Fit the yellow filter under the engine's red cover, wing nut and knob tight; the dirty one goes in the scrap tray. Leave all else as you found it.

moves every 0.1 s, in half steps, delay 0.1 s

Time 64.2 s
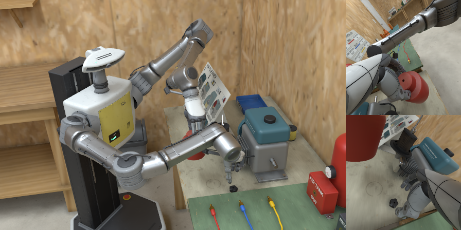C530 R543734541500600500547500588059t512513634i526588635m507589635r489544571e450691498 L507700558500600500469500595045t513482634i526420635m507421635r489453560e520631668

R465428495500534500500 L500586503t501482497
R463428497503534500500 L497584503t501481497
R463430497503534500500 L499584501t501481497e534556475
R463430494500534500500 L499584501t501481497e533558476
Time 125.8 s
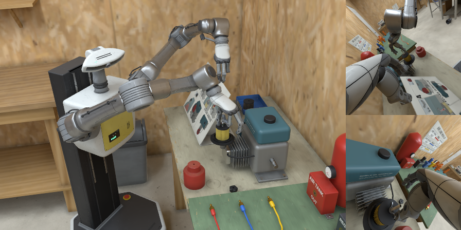C530 R544701577500600499572499431082t511503634i526601635m507600635r489543571e458639535 L543677649500600500495500600066t512490634i525408636m507408635r489457571e497657741

R529500533t500498499
R540498509
R540498483
R520498463
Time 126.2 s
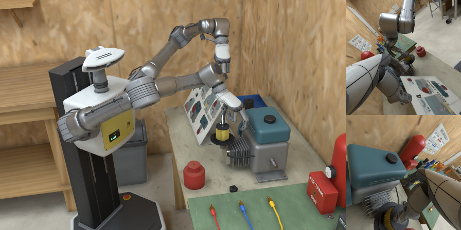C530 R551701582499600499572500431085t510499633i526601635m507600635r489543571e463642542 L543678650500600500495500600066t512490634i525408636m507408635r489457571e498657741

R495498455
R471498459501500499500t500503501e479490464
R454498473
R452496502t500499500
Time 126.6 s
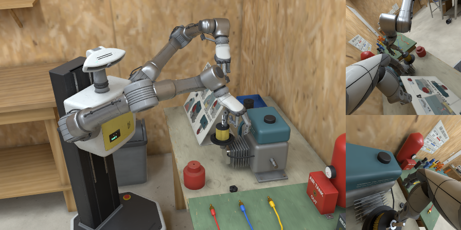C530 R550702573500600500571500430081t511504634i526601635m507600635r489543571e461642537 L543678649500600500495500600066t512490634i525408636m507408635r489457571e498657741

R462498529
R487500544t499496499
R511500545t499495499
R531500531t499495499
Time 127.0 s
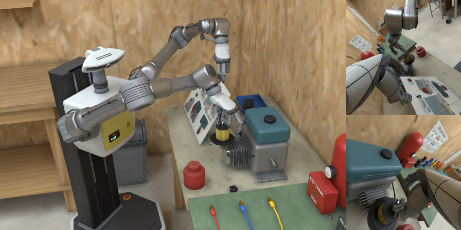C530 R545702579500600500572500430081t511503634i526601635m507600635r489543571e459640537 L543677649500600500495500600066t512490634i525408636m507408635r489457571e498657741

R542498512
R535498485
R520500461t500501501
R496498453t500503501e490498473
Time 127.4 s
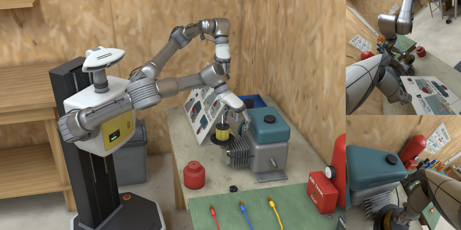C530 R553702580499600500572501431087t510498633i526601635m507600635r489543571e463643543 L543678650500600500495500600066t512490634i525408636m507408635r489457571e498657741

R473498456
R452500471t500502500
R446498494
R463498525
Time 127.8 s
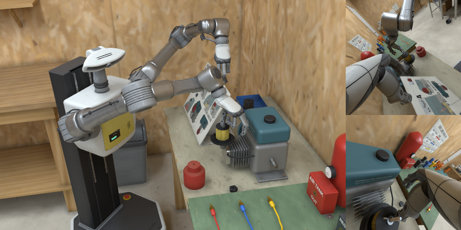C530 R547702573500600500571500430080t511504634i526601635m507600635r489543571e459641535 L543677649500600500495500600066t512490634i525408636m507408635r489457571e498657741

R486498545t499496499
R511500548
R529500536t499496499
R540500509
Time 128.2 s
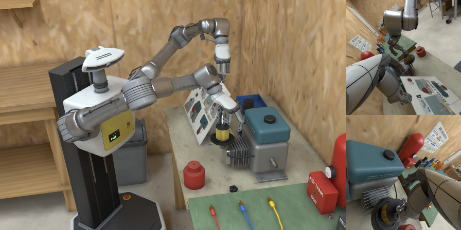C530 R546702581500600500572500431084t510501633i526601635m507600635r489543571e460640538 L543678650500600500495500600066t512490634i525408636m507408635r489457571e497657741

R540498483e517516520
R521498465
R498498455t500502501
R473498459t500503501
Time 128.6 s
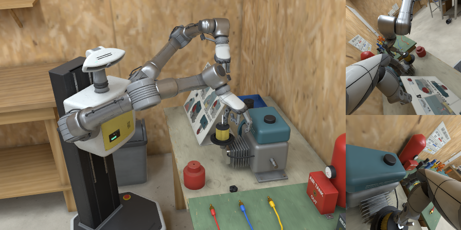C530 R553702578500600500572501430086t510499633i526601635m507600635r489543571e463643542 L543678650500600500495500600066t512490634i525408636m507408635r489457571e498657741

R454498467
R451496495
R459498527
R484500544
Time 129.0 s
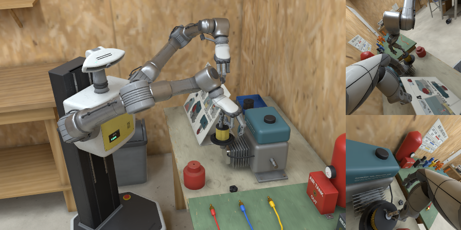C530 R545702574500600500572500430080t511504635i526601635m507600635r489543571e458641534 L542677649500600500495500600066t512490634i525408636m507408635r489457571e498657741

R510500547t499496499e520502543
R529500533
R541498516t500497499
R537498486
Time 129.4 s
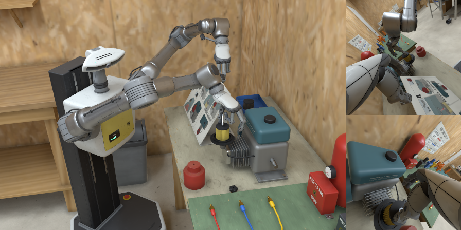C530 R549702582499600500572500431086t510499633i526601635m507600635r489543571e461641541 L543678650500600500495500600066t512490634i525408636m507408635r489457571e498657741

R523498463t500502500
R499498453t500503500
R476498456t501504500
R455500469t500502500
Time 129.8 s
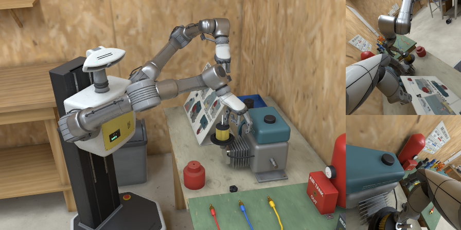C530 R553703576499600500571501430083t511501633i526601635m507600635r489543571e463643540 L543678650500600500495500600066t512490634i525408636m507408635r489457571e498657741

R448498493e478482477
R460498517t500497500
R483498531t499496500
R498500530
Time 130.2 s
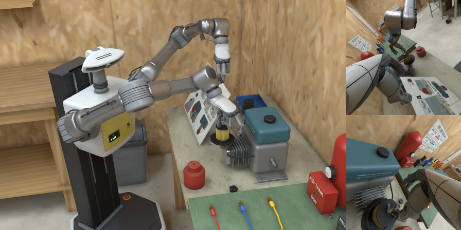C530 R544702575500600500572500430080t511504634i526601635m507600635r489543571e458640534 L542677649500600500495500600066t512490634i525408636m507408635r489457571e498657741

R503500520t499496500
R503498511t499495500
hold
hold
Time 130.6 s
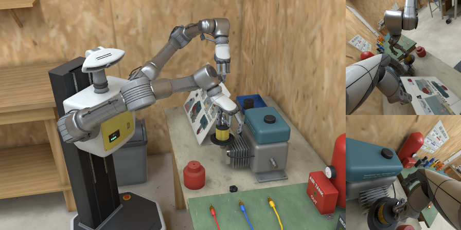C530 R545702578500600500572500431082t511502634i526601635m507600635r489543571e459640537 L543677649500600500495500600066t512490634i525408636m507408635r489457571e498657741

Rt499496499
hold
hold
R496498501500516500500t499495499
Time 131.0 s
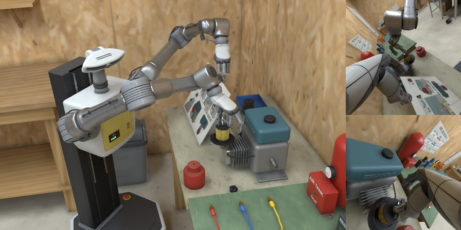C530 R545702578500600500573500431082t511502634i526601635m507600635r489543571e459640537 L543678649500600500495500600066t512490634i525408636m507408635r489457571e497657741

R494496500500528500500
R497496506499526499500
R501496510499520499500
R501496510500520500500
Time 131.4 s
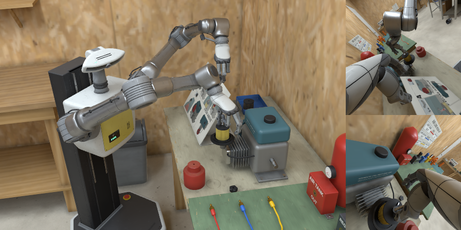C530 R544702577500600500562500422083t511501634i526601635m507600635r489543571e460640540 L543677649500600500495500600066t512490634i525408636m507408635r489457571e497657741

R503496509501524499500
R503496509501526499500
R503496509500528500500
R503496509500530500500
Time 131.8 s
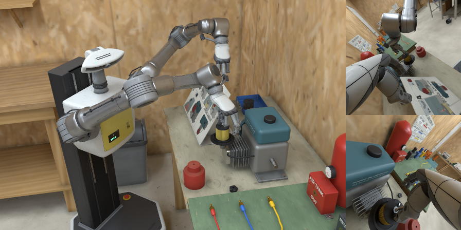C530 R543702577500600500551500414084t510500634i526601635m507600635r489543571e461640543 L542677649500600500495500600066t512490634i525408636m507408635r489457571e498657741

R506496509500530500500
R507496510500530500500e514502543
R508496509500532500500t500498500
R510496507501538499500
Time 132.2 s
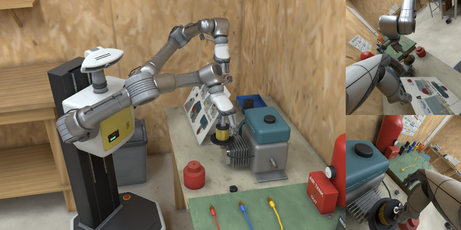C530 R542702576499600500536500407085t510500634i526601635m507600635r489543571e463640547 L542677649500600500495500600066t512490634i525408636m507408635r489457571e498657741

R511496509501542499500
R515496510500532500500t500500499
hold
hold
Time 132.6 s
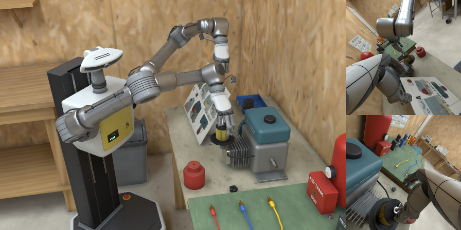C530 R541702576499600500521500402084t510500634i526601635m507600635r489543571e464640551 L542677649500600500495500600066t512490634i525408636m507408635r489457571e498657741

hold
R501494504t500502500i500498500m500498500
R483486500t501506501i500495500m500495500
R482458498t501509501i500492500m500492500
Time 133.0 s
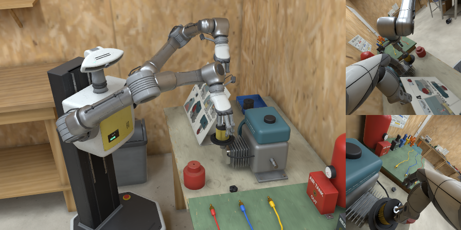C530 R540702576500600500520500402081t511502633i526600635m507599635r489543571e464640551 L543678649500600500495500600066t512490634i525408636m507408635r489457571e498657741

R486428497t502511500i500490500m500490500e483470517
R490414496500504500500t502511500i500489500m500489500e477458531
R493418493500496500500t502510500i500489500m500489500e476460527
R499448490500482500500t500503500i500495500m500495500e480478500
